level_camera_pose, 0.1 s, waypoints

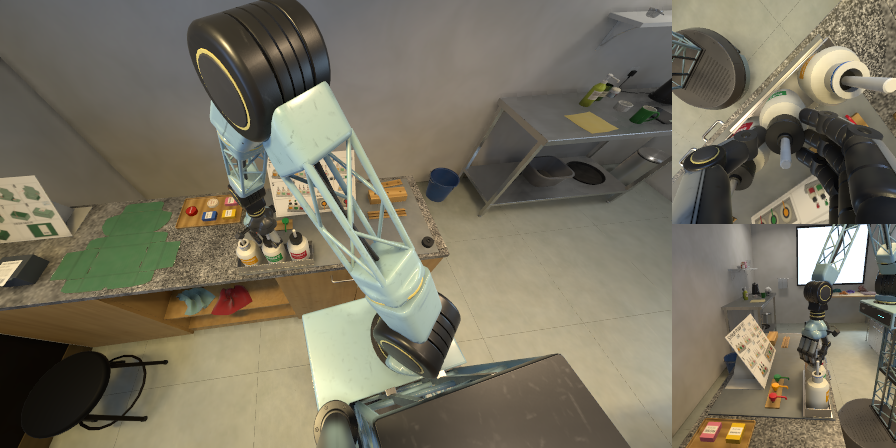R -268 767 473, 0 100 0, -77 0 64, 46, tips 0 -35 176, 30 28 177, 0 35 178, -30 29 177. Base. Camera 940, 0 81 58, 100 0 0
R433692368500600500423500564046t500500500i500500500m500500500r500500500 B500500500

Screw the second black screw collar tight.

R433692368500600500461500592031t500507498m500494499
